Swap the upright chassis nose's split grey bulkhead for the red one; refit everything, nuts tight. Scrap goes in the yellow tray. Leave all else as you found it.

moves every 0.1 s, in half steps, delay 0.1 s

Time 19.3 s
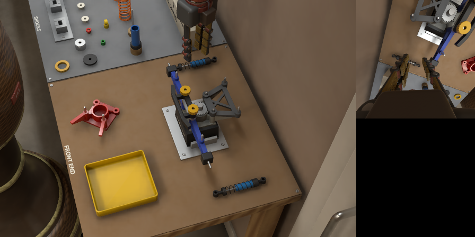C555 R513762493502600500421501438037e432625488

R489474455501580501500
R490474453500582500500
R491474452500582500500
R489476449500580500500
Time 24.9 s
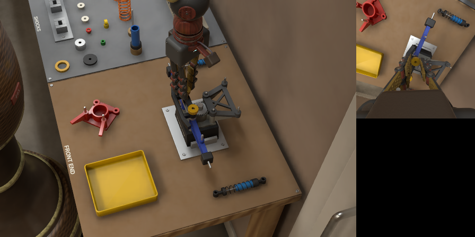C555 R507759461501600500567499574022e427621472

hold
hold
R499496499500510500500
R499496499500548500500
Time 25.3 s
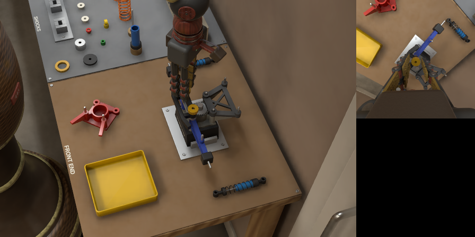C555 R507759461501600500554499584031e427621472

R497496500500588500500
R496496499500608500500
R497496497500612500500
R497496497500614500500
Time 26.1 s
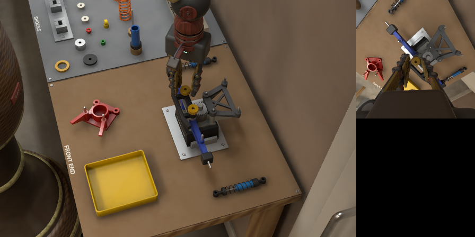C555 R507759461500600500589499455031e427621472

R496496499499614499500
R497496497499612499500
R499496499501612499500
R499498499501612499500
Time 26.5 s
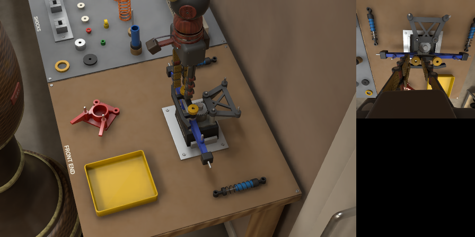C555 R507759461501600499526499404031e427621473

R497498497500614500500
R497496497500614500500
R497496500500612500500
R497496500501612499500
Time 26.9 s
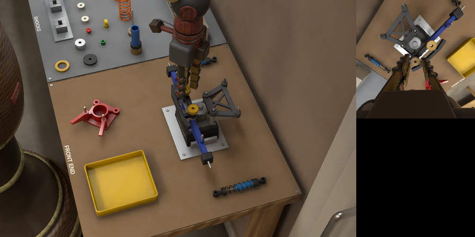C555 R507759461501600500446500416031e427621472

R496496499501612499500
R497496497500614500500
R497496497500614500500
R499498499500612500500
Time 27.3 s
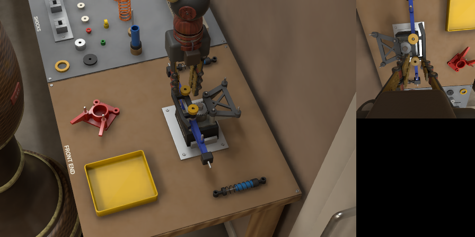C555 R507759461501600500401501484031e427621472

R497498500500612500500
R497496500499614499500
R497496497499614499500
R497496497501612499500
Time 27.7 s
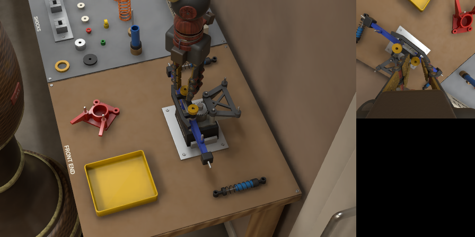C555 R507759461501600499422501562031e427621472

R497498497501604499484
R499496499500566500500
R497496500500526500500
hold
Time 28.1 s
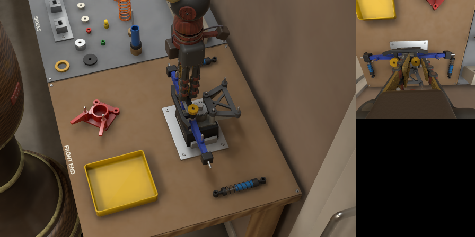C555 R507759461501600500471500596031e427621472

hold
hold
hold
hold
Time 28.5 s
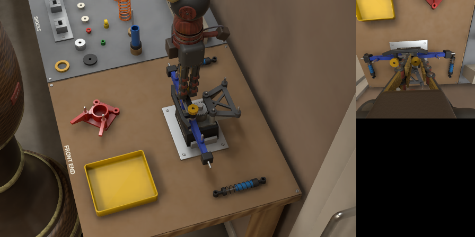C555 R507759461501600500472500596023e427621472

R497496500500500500490
R497496500500492500500
R497496500500454500500
R497496500500412500500
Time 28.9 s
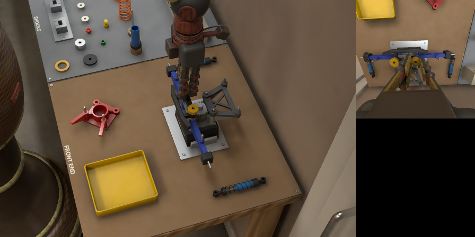C555 R507759461501600500466501594022e427621472

R497496500500392500500
R497496500500386500500
R497496500500386500500
R497496500500386500500
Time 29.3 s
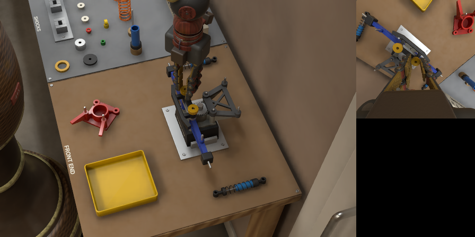C555 R507759461501600500409501542022e427621472

R497496500499388501500
R496496499499388501500
R496496499500386500500
R496496499501386501500
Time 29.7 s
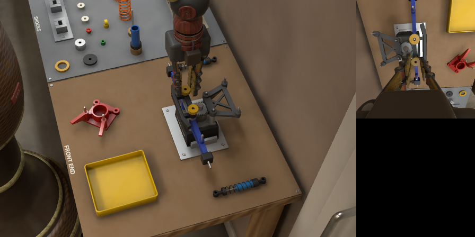C555 R507759461502600499408501461022e427621472

R494496500500388503500
R494496500499388501500
R494496500499386501500
R494496500499386501500
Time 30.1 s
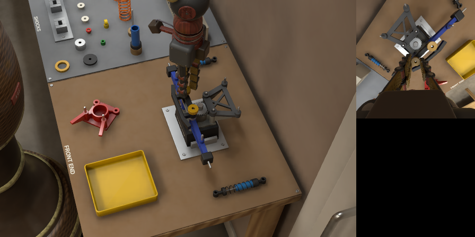C555 R507759461502600500467500405022e427621472

R496496499499388501500
R496496499499388501500
R496496499499386501500
R496496499499386501500
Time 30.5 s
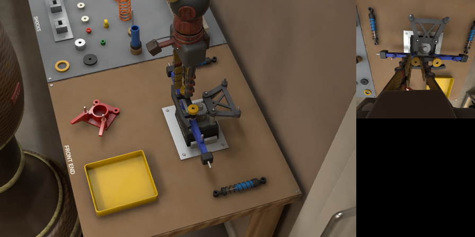C555 R507759461502600500548499412022e427621472

R496496499499388501500
R496496499499388501500
R496496499499386501500
R496496499500386500500
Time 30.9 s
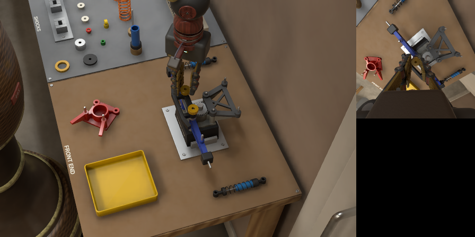C555 R507759461501600500597499477022e427621472

R496496499500386500500
R496496499499388501500
R497496497499388501500
R497496497500394500510
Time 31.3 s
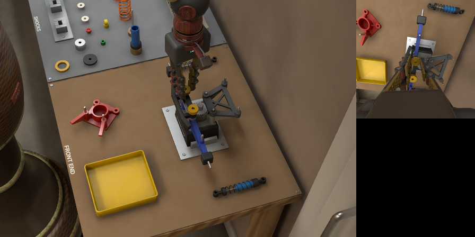C555 R507759461501600500582499557022e427621472

R497496497500434500509
R497496497499476501500
hold
R497496497500508500500
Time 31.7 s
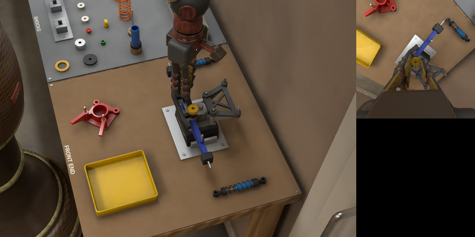C555 R507759461501600500554500584025e427621472

R497496500500548500500
R497496500500590500500
R499496499500608500500
R497498497501612499500
